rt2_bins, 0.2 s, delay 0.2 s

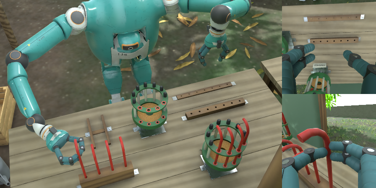R 716 -342 235, 80 59 -9, 59 -80 0, 3, tips 0 -11 129, 12 8 130, -12 9 131. L 453 287 292, 0 0 -100, 9 100 0, 56, tips 0 37 146, 12 -36 146, -12 -36 147. Base. Camera 1363 -259 1273, -63 16 -76, 28 96 -4

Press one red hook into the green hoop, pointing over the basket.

0 102 136 152 128 128 128 255 128 128 128 128 128 128 128 128 128 128 128 128 128 128 128 141 128 128 128 128 128 128 128 128 128 128 128 128
